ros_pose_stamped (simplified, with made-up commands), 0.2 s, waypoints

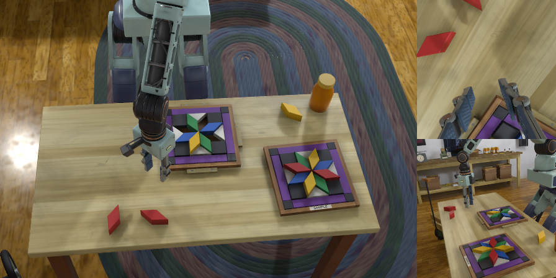R 554 -26 75, 0 0 -100, -68 -74 0, 45. Base. Camera 1348 -12 1334, -57 9 -81, 10 99 4
pose: {position: {x: 0.5542, y: -0.0260, z: 0.0753}, orientation: {x: 0.932, y: -0.363, z: -0.002, w: 0.000}}
gripper: {position: 0.0448}
base: {forward: 0.0000, left: 0.0000, turn_left: 0.000}

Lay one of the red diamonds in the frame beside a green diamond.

pose: {position: {x: 0.5907, y: -0.0636, z: 0.0752}, orientation: {x: 0.933, y: -0.361, z: -0.002, w: 0.001}}
base: {forward: -0.0002, left: 0.0001, turn_left: 0.000}
